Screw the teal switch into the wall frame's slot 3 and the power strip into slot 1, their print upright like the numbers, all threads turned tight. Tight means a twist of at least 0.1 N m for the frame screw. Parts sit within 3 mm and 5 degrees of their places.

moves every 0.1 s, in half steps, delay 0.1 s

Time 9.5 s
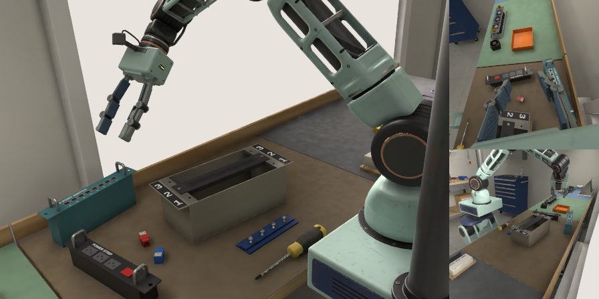C526 R437601478457571445422501562062e515524448

R446572544499502502500
R445576545500502503500
R449572543
R454562537
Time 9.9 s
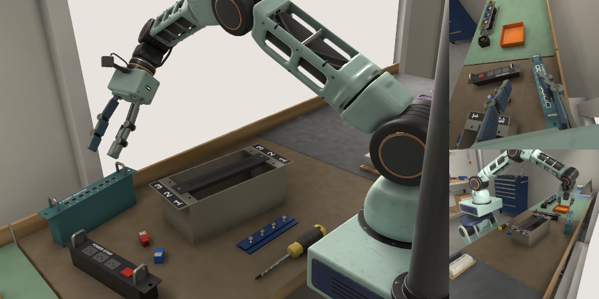C526 R426617488456571444422501562062e507543459

R465546528
R477532520
R489514509
R497504503
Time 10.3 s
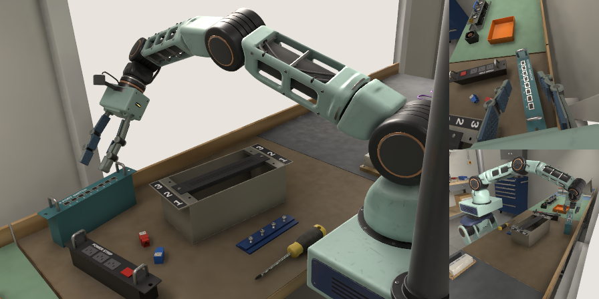C526 R420624492456571444422500562062e504555464

hold
hold
R491514489
R483530477500502500497
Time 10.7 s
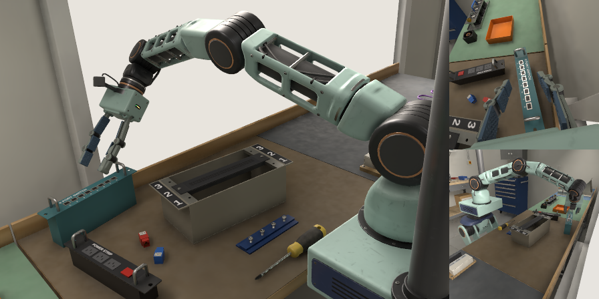C526 R420625491456571445422500563062e504554464

R483542474
R487542481500502500500
R494538489
R498528496
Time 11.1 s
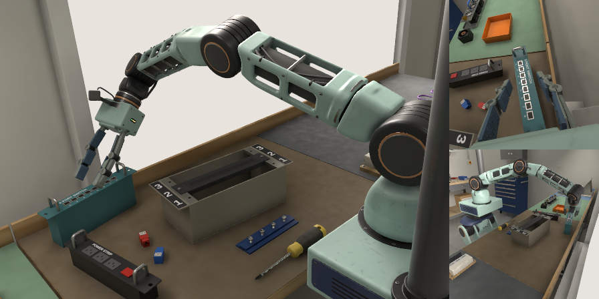C526 R417634487455571445423500564059e502556462

R500516500
hold
hold
R500498500500502500460
